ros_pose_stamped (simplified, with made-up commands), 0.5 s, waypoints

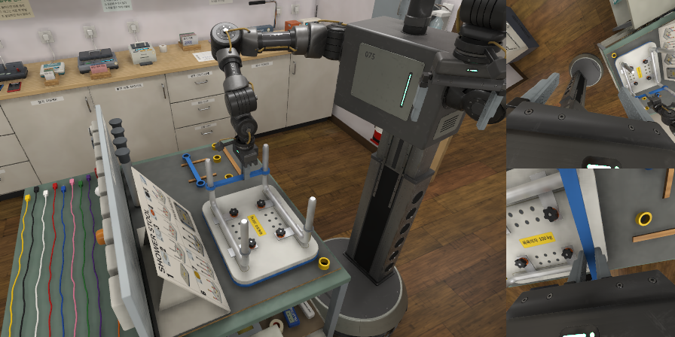R 466 -234 145, 0 0 -100, -15 -99 0, 17. L 302 280 557, 0 0 -100, 64 -76 0, 110. Base. Camera 937 552 876, -43 -67 -61, -84 54 -1
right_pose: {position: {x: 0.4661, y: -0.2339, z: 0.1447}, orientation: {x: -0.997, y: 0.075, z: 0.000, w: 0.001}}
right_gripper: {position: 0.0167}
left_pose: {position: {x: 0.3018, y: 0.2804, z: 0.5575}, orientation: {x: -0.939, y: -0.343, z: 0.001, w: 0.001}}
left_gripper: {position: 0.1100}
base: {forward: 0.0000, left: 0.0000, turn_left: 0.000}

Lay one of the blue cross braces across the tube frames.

right_pose: {position: {x: 0.4662, y: -0.2337, z: 0.1431}, orientation: {x: -0.997, y: 0.075, z: 0.002, w: 0.000}}
right_gripper: {position: 0.0326}
left_pose: {position: {x: 0.3016, y: 0.2807, z: 0.5575}, orientation: {x: -0.939, y: -0.343, z: 0.001, w: 0.001}}
base: {forward: -0.0001, left: 0.0000, turn_left: 0.000}
